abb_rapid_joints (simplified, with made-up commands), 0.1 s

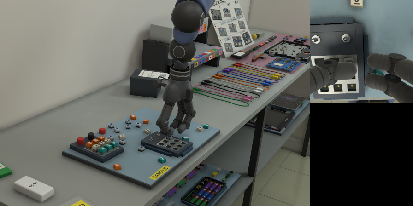R joints 108 9 -124 115 -55 4 -71, 606 59 46, 1 0 -100, -12 -99 0, 12, tips 0 -18 158, 15 17 160, -15 16 160. Torso joints 684. Base. Camera 39 1236 654, 44 -82 -37, -86 -50 7
MoveAbsJ [108.5,9.1,-123.9,115.1,-55.0,3.5,-71.2], v10, fine, tool0;
g_MoveTo 12.1;
Set_thumb [0.0,-18.1,158.1];
Set_index [15.2,16.8,160.2];
Set_middle [-15.2,16.1,159.7];
Set_torso [684.1];
Set_base [0.0,0.0,0.0];

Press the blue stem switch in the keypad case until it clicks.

MoveAbsJ [107.2,8.4,-124.3,114.2,-54.8,2.8,-71.4], v80, fine, tool0;
g_MoveTo 11.5;
Set_thumb [0.0,-18.0,158.0];
Set_index [15.2,17.3,160.0];
Set_middle [-15.2,15.9,159.6];
